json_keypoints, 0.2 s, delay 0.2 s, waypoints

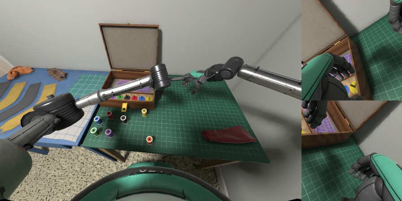R 500 -211 152, 3 2 -100, 88 47 4, 50, tips 15 14 125, 21 79 126, 4 80 125, -12 80 122, -28 82 109. L 467 -42 155, 3 -2 -100, -100 -7 -3, 50, tips 15 -15 124, 21 -79 126, 4 -79 125, -13 -80 122, -28 -82 109. Base. Head 0 48. Camera 108 0 548, 61 0 -79, 0 -100 0
{"right": {"points": [496.4, -212.5, 271.7, 469.4, -227.2, 150.5, 531.3, -193.9, 153.1], "thumb": [14.7, 14.2, 124.7], "index": [20.9, 79.3, 125.6], "middle": [4.1, 79.7, 125.3], "ring": [-12.4, 80.1, 121.8], "little": [-27.5, 81.9, 109.1]}, "left": {"points": [463.4, -39.7, 275.1, 432.1, -43.9, 154.3, 501.6, -39.2, 156.2], "thumb": [14.9, -14.7, 124.3], "index": [20.9, -79.5, 125.6], "middle": [3.7, -79.2, 125.2], "ring": [-12.8, -79.8, 121.9], "little": [-27.8, -81.6, 108.8]}, "base": [0.0, 0.0, 0.000], "head": [0.000, 0.840]}

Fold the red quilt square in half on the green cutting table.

{"right": {"points": [489.1, -226.5, 252.5, 461.3, -241.8, 131.5, 522.6, -206.7, 133.6], "thumb": [14.8, 14.0, 124.7], "index": [20.9, 79.7, 125.6], "ring": [-12.4, 80.3, 121.8], "little": [-27.5, 81.5, 109.1]}, "left": {"points": [444.6, -53.2, 255.7, 411.3, -57.8, 135.3, 480.5, -51.3, 136.0], "thumb": [15.0, -14.4, 124.3], "index": [20.9, -79.3, 125.6], "middle": [3.7, -79.0, 125.2], "ring": [-12.9, -79.4, 121.8]}, "base": [0.0, -0.1, 0.000], "head": [-0.009, 0.839]}
